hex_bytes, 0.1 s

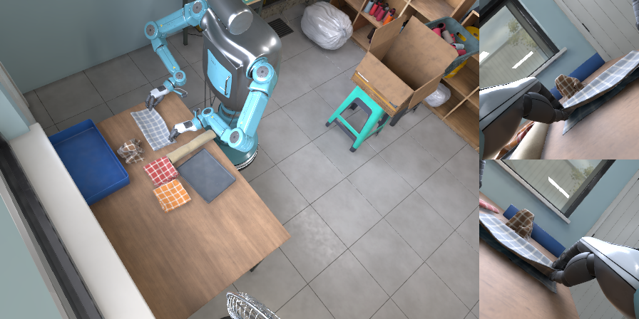R -276 1477 1098, -45 79 -43, -64 -61 -46, 0, tips 15 39 125, 24 48 125, 5 48 126. L -146 1477 918, -55 79 -28, 64 61 46, 0, tips 15 -42 125, 17 -54 126, 4 -49 124. Base. Camera 1505, 12 87 48, 99 -13 0

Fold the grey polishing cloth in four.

8007FC7FC7F27FF7FEFFF8008008008008008008008008007FE8077FB81C7F680AFFF800800800800800800800800800800800800
